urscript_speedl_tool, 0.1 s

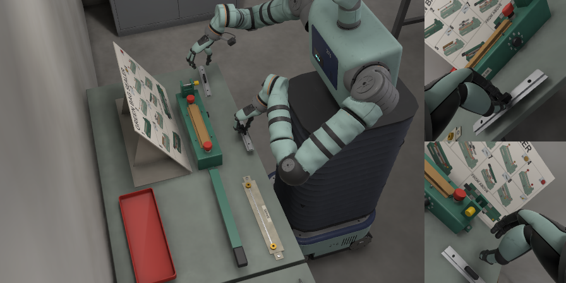R -70 1113 1304, 0 100 0, -96 0 -28, 36, tips 12 15 105, 17 64 105, 3 64 105. L 76 1202 1069, -1 100 0, 96 1 27, 3, tips 11 -30 105, 17 -45 105, 3 -46 105. Base. Camera 1245, -2 76 64, 100 3 0

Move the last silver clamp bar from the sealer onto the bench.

speedl(in_tool([0.000, 0.000, 0.000, 0.00, 0.00, 0.00]), a=5) # right
rq_move(141) # right
set_thumb([0.000, 0.000, 0.000]) # right
set_index([0.000, 0.000, 0.000]) # right
set_middle([0.000, 0.000, 0.000]) # right
speedl(in_tool([-0.003, 0.001, 0.049, 0.00, 0.00, 0.00]), a=5) # left
rq_move(255) # left
set_thumb([0.000, 0.000, 0.000]) # left
set_index([0.000, 0.000, 0.000]) # left
set_middle([0.000, 0.000, 0.000]) # left
set_base([0.000, 0.000, 0.00])
